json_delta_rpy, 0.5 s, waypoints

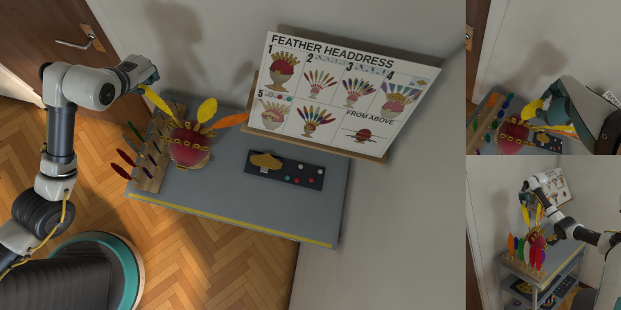R 605 -560 479, 6 -9 -99, 94 -34 9, 8, tips 15 31 124, 15 63 125, 7 44 68, -10 41 61, -22 40 56. Base. Camera 207 -776 1171, 28 -2 -96, -2 -100 1

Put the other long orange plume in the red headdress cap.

{"arm": {"position": {"x": 3.7, "y": 17.7, "z": 31.4}, "rotation": {"roll": 0.1, "pitch": 1.1, "yaw": 0.6}, "grip": 0.12, "thumb": {"thumb_x": 0.0, "thumb_y": -3.2, "thumb_z": 0.1}, "index": {"index_x": 0.1, "index_y": 2.7, "index_z": -0.1}, "middle": {"middle_x": 0.0, "middle_y": -0.1, "middle_z": 5.2}, "ring": {"ring_x": 0.1, "ring_y": -0.8, "ring_z": 5.3}, "little": {"little_x": 0.0, "little_y": -0.2, "little_z": 3.6}}, "base": {"forward": 0.0, "left": -0.1, "turn_left": 0.0}}
